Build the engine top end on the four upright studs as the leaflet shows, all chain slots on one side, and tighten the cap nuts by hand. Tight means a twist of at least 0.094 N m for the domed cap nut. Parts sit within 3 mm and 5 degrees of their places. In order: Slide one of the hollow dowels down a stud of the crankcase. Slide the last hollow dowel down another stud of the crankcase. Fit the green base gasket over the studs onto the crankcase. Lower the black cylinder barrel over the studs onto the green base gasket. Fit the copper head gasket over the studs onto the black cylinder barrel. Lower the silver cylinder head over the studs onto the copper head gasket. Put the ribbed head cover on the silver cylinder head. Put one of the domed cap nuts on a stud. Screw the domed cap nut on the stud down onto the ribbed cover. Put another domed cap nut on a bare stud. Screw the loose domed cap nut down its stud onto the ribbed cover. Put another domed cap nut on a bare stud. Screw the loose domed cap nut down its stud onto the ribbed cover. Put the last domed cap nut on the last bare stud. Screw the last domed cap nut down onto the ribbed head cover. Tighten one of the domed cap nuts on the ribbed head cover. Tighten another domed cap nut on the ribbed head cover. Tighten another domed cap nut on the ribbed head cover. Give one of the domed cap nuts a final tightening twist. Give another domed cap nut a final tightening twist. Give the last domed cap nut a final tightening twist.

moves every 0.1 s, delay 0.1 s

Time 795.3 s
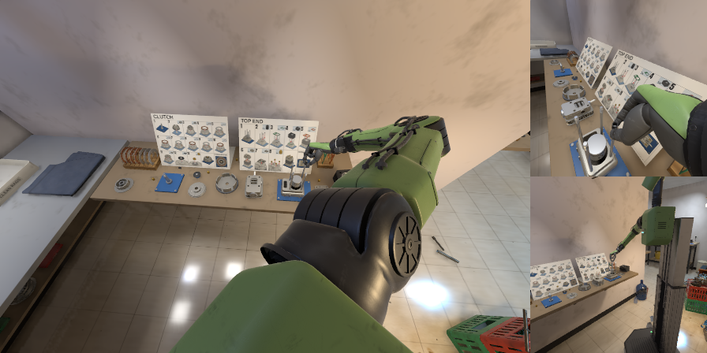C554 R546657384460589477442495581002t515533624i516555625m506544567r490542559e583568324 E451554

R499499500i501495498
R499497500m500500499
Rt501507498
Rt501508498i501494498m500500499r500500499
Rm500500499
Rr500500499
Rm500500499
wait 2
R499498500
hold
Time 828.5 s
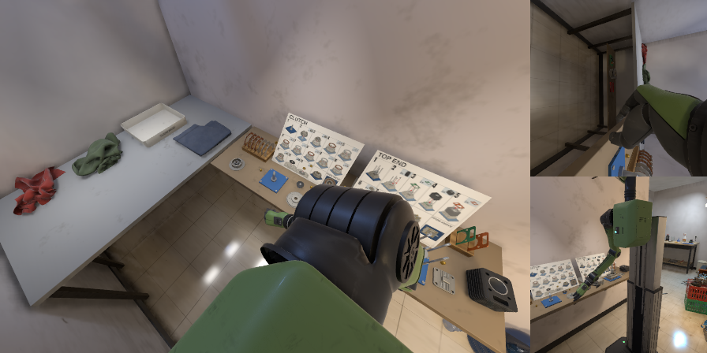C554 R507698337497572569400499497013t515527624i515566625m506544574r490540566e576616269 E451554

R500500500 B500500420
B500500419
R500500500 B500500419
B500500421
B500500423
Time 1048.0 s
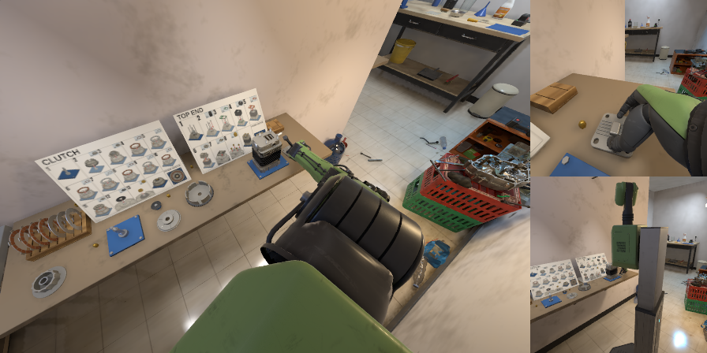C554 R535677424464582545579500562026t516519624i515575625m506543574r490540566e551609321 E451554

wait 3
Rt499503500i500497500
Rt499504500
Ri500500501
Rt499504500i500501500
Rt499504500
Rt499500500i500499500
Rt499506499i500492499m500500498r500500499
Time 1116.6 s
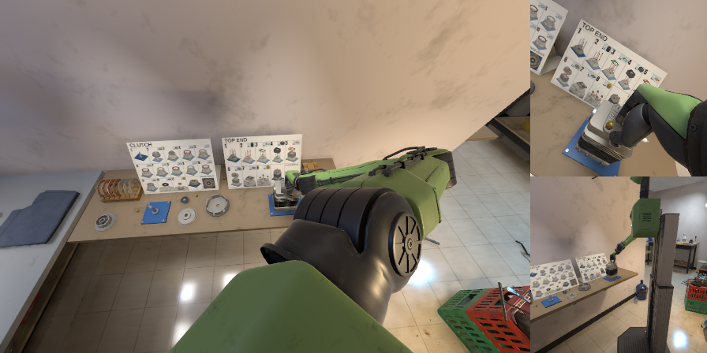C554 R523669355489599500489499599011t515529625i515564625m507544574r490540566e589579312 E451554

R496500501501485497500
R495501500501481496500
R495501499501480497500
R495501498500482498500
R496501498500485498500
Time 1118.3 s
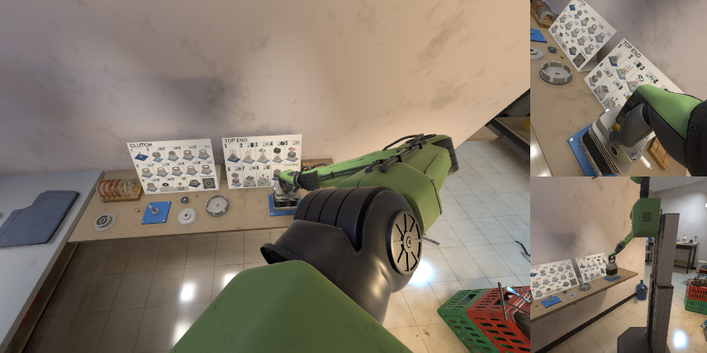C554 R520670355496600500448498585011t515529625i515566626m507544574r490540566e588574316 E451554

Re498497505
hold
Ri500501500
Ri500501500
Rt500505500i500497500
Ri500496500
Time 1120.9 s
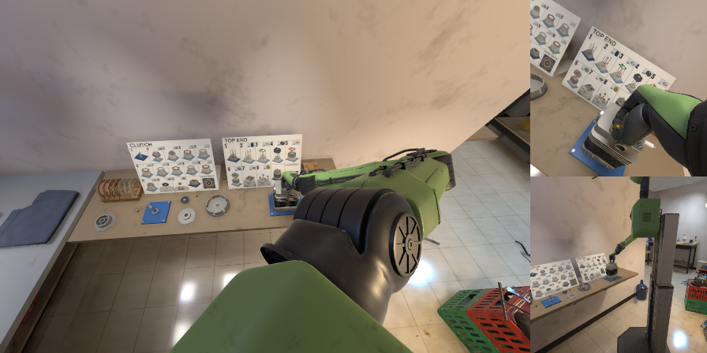C554 R520669354486599499487499599000t512534624i519555626m507544565r490542557e589581310 E451554

R504501499500517502500
R505501499500517502500t506519493m500501498r500501499
R506501499500517501500
R506501498500517500500
R506501498500515500500
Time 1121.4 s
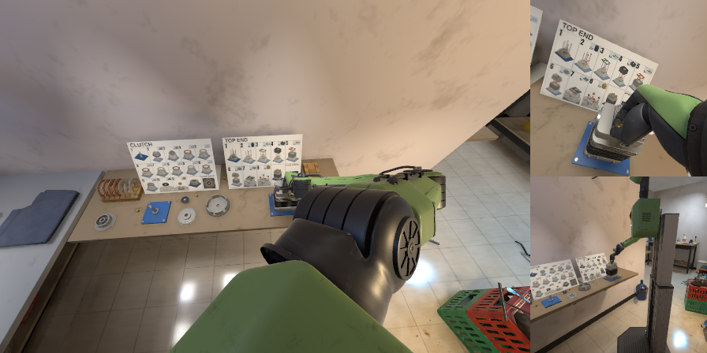C554 R520669354482598504515499599000t518536624i518554625m507545562r490543556e588591303 E451554

R506501498500510500500
R507501497500505499500t495511495
Rt494507497i502481491
hold
R507500496
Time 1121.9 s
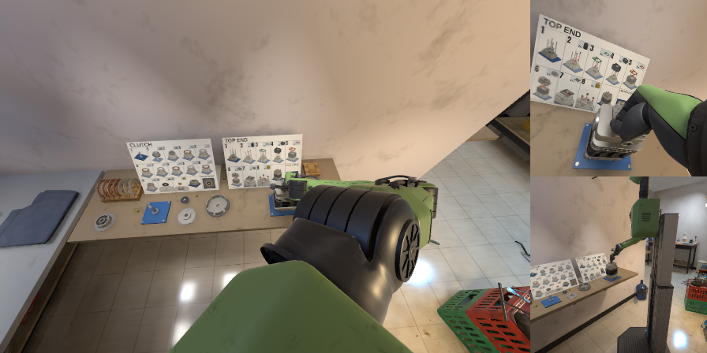C554 R520670355482598505523499597000t524547620i518551625m507545562r490543556e587595300 E451554

R506495496
R505490496501501498500
R504486496502501498500
R503486496502501498500t495508497
R500491498t494508497i502482492
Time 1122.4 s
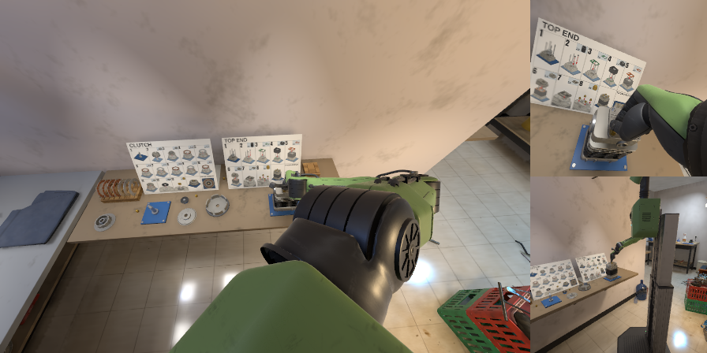C554 R520665355485599508524496597000t524546620i518549624m507545562r490543556e587591304 E451554

Rt491493504i499501501m499499512r500498510
Rt491494504
Rt491496503
Rt495494501i499503500m500500503r500500503
Rt498489500i498513500
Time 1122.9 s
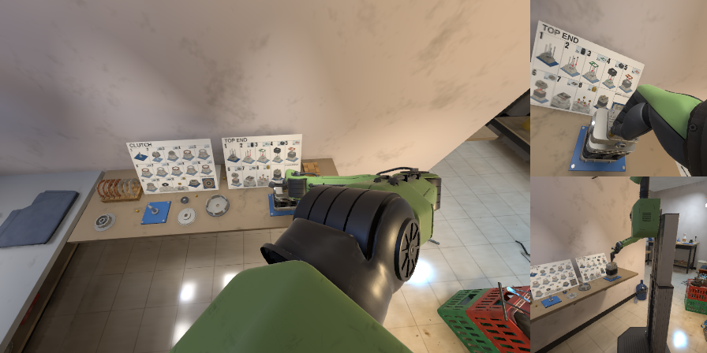C554 R520664354485599508524496597000t516539625i516553626m506544574r490541566e587591304 E451554

Ri499512500
hold
hold
hold
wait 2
R500501500
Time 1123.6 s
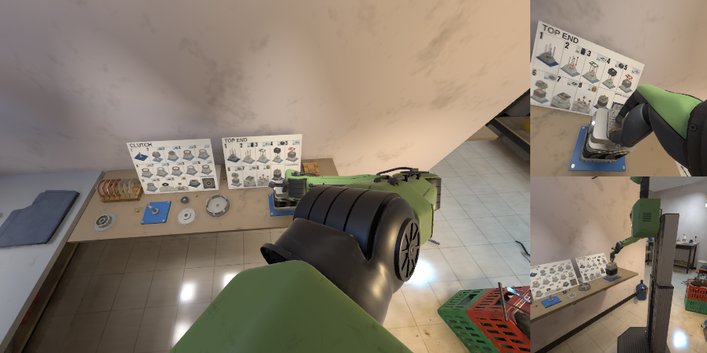C554 R520664355485599508524496597010t515529624i516564626m506544575r490541566e587591305 E451554

R502505500499500500500
R505509499499500499500
R506511498498500499500
R505510498
R504507499
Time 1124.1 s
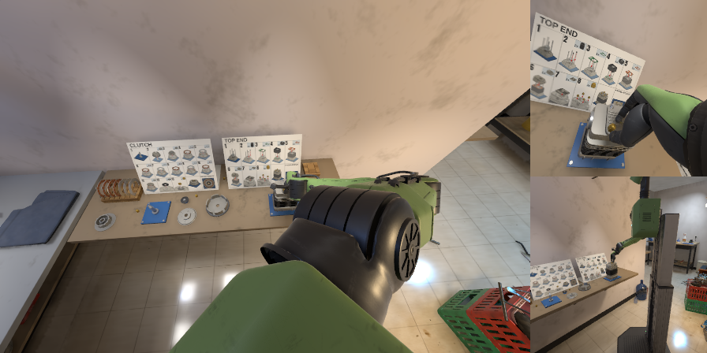C554 R522668354486599506524498597010t515529624i516564626m506543575r490541566e587592302 E451554

hold
R501502499500500499500
Ri499501499
Ri499502499
R502500500
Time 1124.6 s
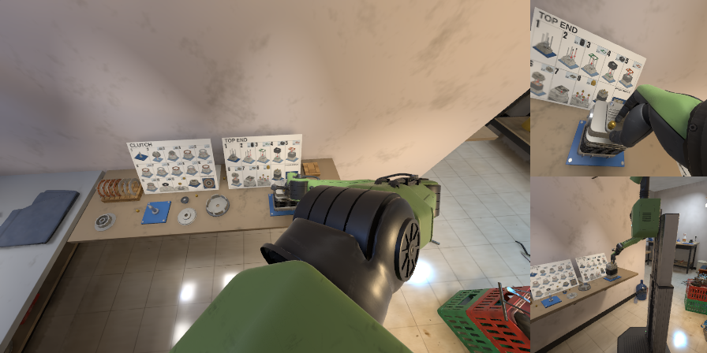C554 R523669354487599505524498597010t515529624i516563625m506543575r490541566e587593301 E451554

hold
Ri498503501
Ri498504501
hold
Rt508499500i499504501
hold
Rt507499500
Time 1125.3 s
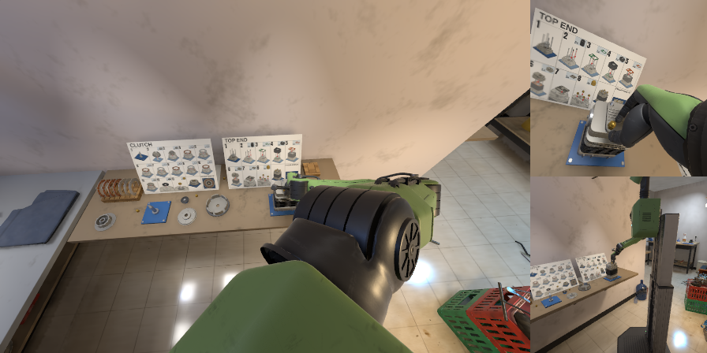C554 R523669354487599505524498597011t521528625i516564625m506543574r490541566e587593302 E451554

hold
Rt502500500
Rt501500500
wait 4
R501501502500491498500
R501500503500481497500
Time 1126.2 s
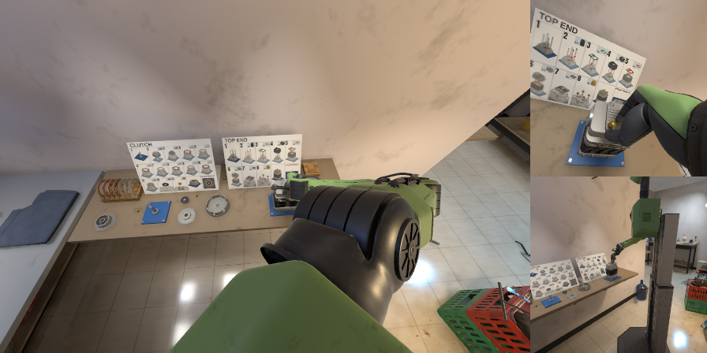C554 R523669354487599505519498598012t524528625i515564625m506543574r490541566e588592303 E451554

R500500503500476497500
R499500503500476497500
R497499502500477496500
R497499501500477496500
R497500501500476495500
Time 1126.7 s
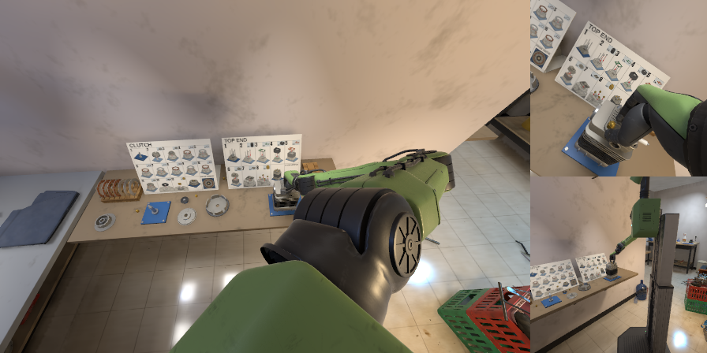C554 R522669355493600500476498597013t524528625i515567626m506543574r490541566e589578313 E451554

R497500501501476495500
R497500501501477495500
R497500500502477495500
R497500500502477495500
R497500499502477496500
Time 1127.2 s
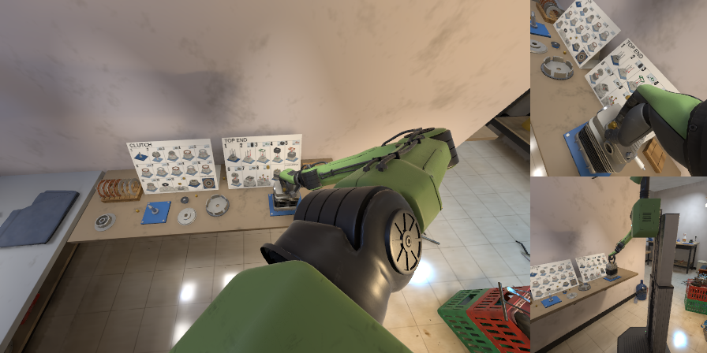C554 R521669356502600502437500577013t524528625i515567626m506543574r490541566e586570319 E451554

R498501499501479498500
R499501500500481499500
R499500500499487500500
R499500500499493500500
hold
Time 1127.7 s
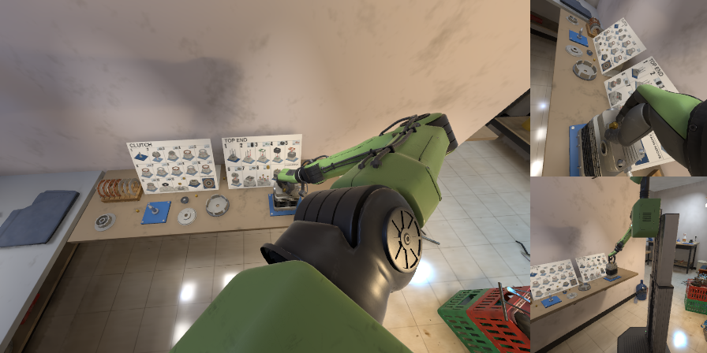C554 R520669355503600504417501556013t524528625i515567626m506543574r490540566e584565324 E451554

hold
R500499499500500500500
hold
hold
hold
Rt500506500i504495499
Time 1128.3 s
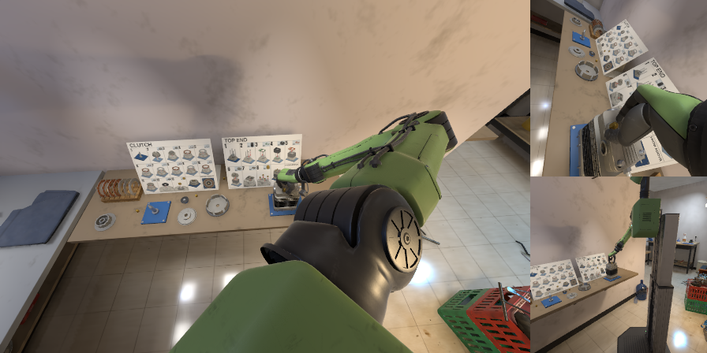C554 R520669355504600503417501556013t524528625i515567626m506543574r490540566e584565324 E451554

Rt500514499i504489499
Ri504489499
Rt499516497i503490498
Rt498521495i502487496
Rt497524493i501485495
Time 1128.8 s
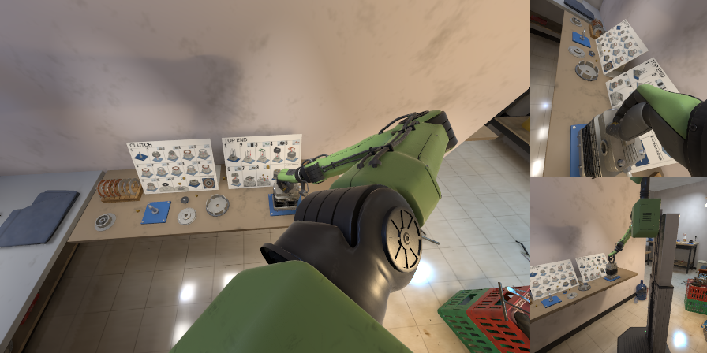C554 R520669355504600503417501556000t525536625i521559626m506543574r490541566e583565324 E451554

Rt496528490i500485494
Rt498529488
Rt501526488
Rt502523489
Rt501519490
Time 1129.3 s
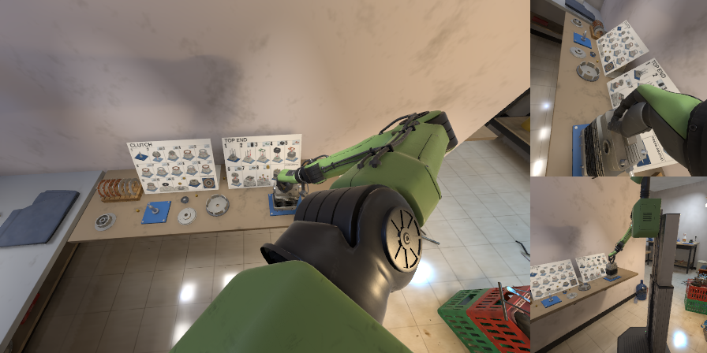C554 R520669355503600503417501555000t527551620i523556625m506543574r490541566e584565325 E451554

Rt498500499i498487495
Rt499489503i498498498
Rt504478504i498506500
Rt503479504i498508501
Rt503475502i498510501
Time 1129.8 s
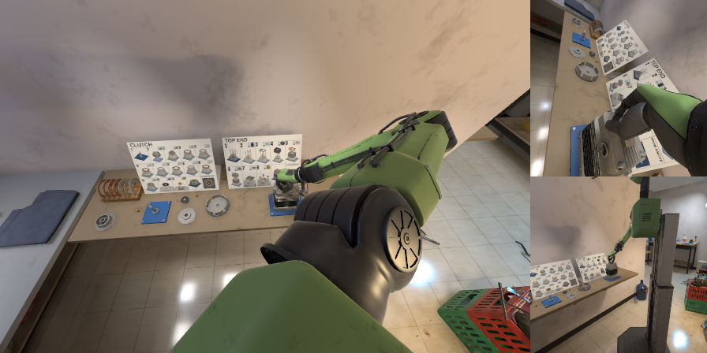C554 R520669355504600504417501556004t532533624i522560625m506543574r490540566e584565324 E451554

R501501500t501490501
R500500500t500498500i499502500
Rt499504500
Rt499504500
hold
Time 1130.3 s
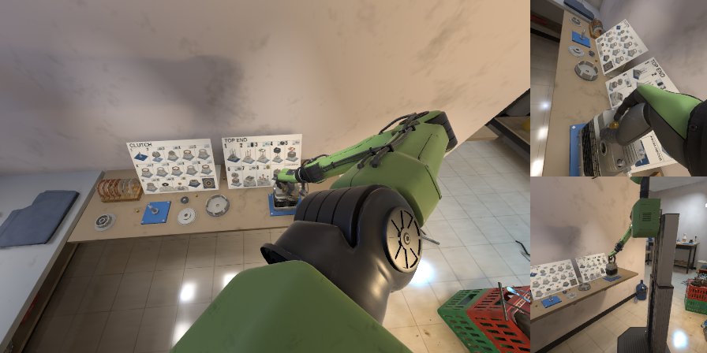C554 R520669356504600504417501556014t532526624i520565625m506543574r490540566e584565324 E451554

hold
R501499502500500499500t500501500
R501499503501500498500
R501499503
hold
hold
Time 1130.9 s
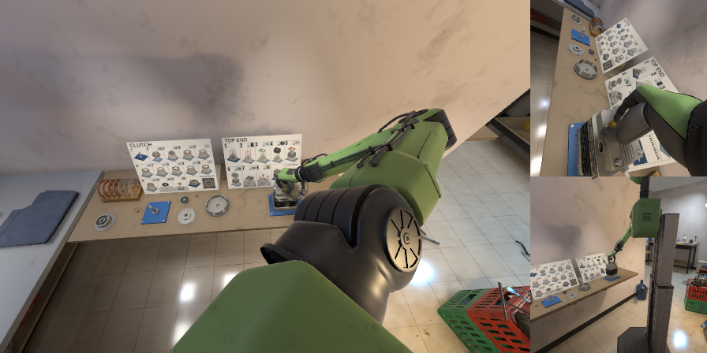C554 R521669357505600504417502556013t532527624i520565625m506543574r490540566e583564325 E451554

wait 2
Rt497508500i501493500
Rt497511500
Ri500493500
Rt499507500i500494500
Rt498510499
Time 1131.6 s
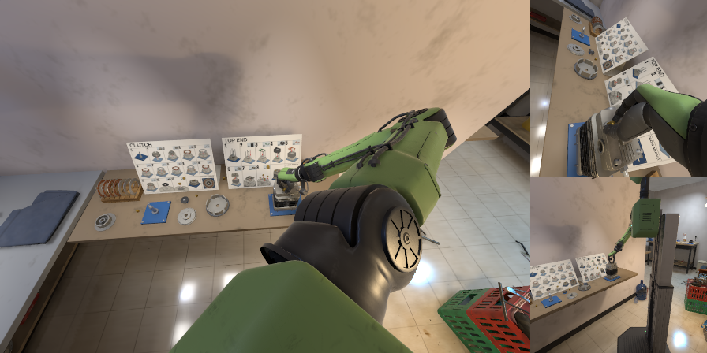C554 R521669357505600504417502556002t529534625i521558626m506543574r490540566e583564325 E451554

Rt497513497i500493499
Rt499515495i499490497
Rt501514495i499490497
Rt501513495
Rt501514495
Rt501515494
hold
R500500500500501500500
R500501500499505500500
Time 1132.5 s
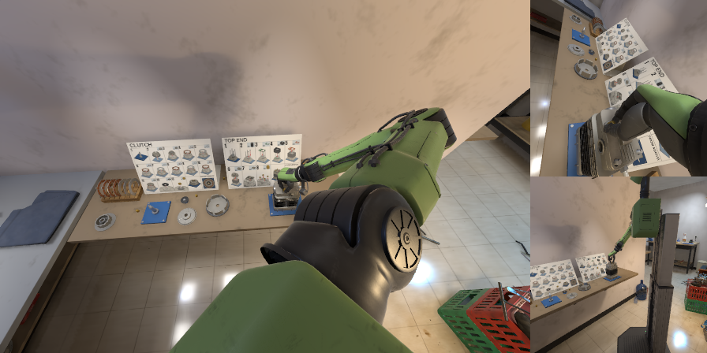C554 R521669357505600504417502556000t530535625i521557626m506543574r490540566e583564325 E451554

R501501500498509501500
R501501500498512501500t499504500
R502500500499513501500t499507499
R502501500499513501500t501511498
R502501499499512502500t501516496
